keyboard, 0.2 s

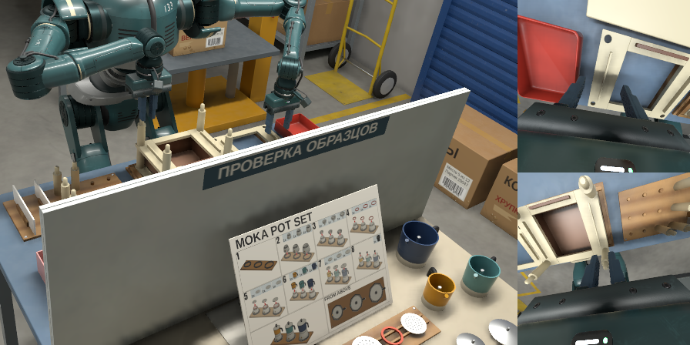R -178 859 1409, 0 100 0, -81 0 -59, 18. L 205 1005 1669, 0 100 0, -81 0 -59, 64. Base. Camera 1067, 8 58 81, 99 -14 0

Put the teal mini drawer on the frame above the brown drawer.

R> d22 r1 s40
